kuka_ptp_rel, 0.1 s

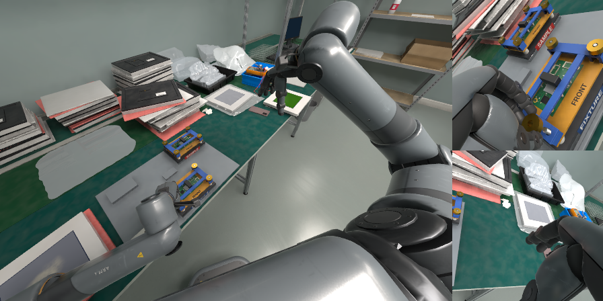R joints 25 71 3 133 67 -97 46, 504 -291 413, 0 0 -100, 100 0 0, 96, tips 17 -13 122, 29 106 123, 6 107 125, -18 107 121. L joints 18 49 -66 138 -2 -92 83, 397 88 126, 0 1 -100, -100 -8 0, 20, tips 17 -28 124, 25 -66 125, 6 -63 124, -14 -42 57. Torso joints 673. Base. Camera 125 -23 675, 63 -19 -75, -29 -96 0

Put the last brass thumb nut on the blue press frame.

L: PTP_REL {A1 -0.17, A2 -0.22, A3 -0.34, A4 -0.68, A5 -0.46, A6 0.52, A7 0.15}
L: GRIP(4.4)
